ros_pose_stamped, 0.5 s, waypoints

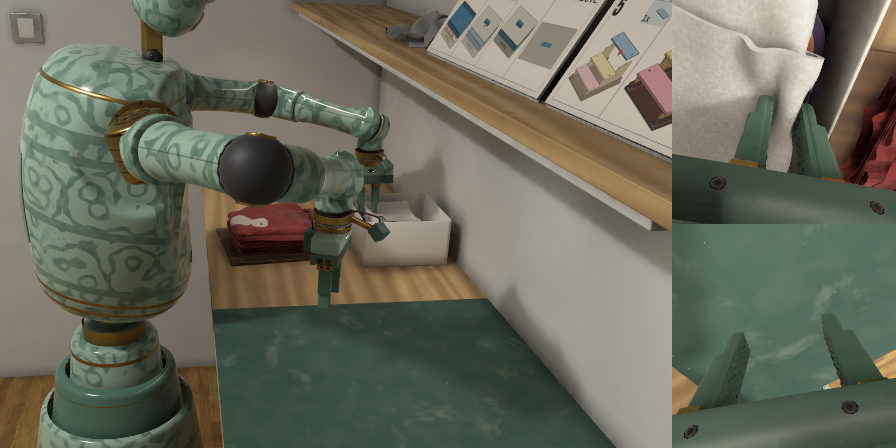R 383 -286 141, 0 0 -100, -41 -91 0, 60. L 586 234 107, 4 0 -100, -100 0 -4, 20. Base. Camera 129 -1407 693, 21 91 -35, 98 -21 5
right_pose: {position: {x: 0.3834, y: -0.2863, z: 0.1412}, orientation: {x: -0.977, y: 0.212, z: 0.001, w: 0.001}}
right_gripper: {position: 0.0596}
left_pose: {position: {x: 0.5863, y: 0.2341, z: 0.1066}, orientation: {x: -0.706, y: 0.708, z: -0.012, w: 0.014}}
left_gripper: {position: 0.0199}
base: {forward: 0.0000, left: 0.0000, turn_left: 0.000}

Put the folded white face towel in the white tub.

right_pose: {position: {x: 0.3832, y: -0.2865, z: 0.1412}, orientation: {x: -0.977, y: 0.212, z: 0.001, w: 0.001}}
left_pose: {position: {x: 0.5937, y: 0.2338, z: 0.1678}, orientation: {x: -0.706, y: 0.707, z: -0.018, w: 0.021}}
left_gripper: {position: 0.0198}
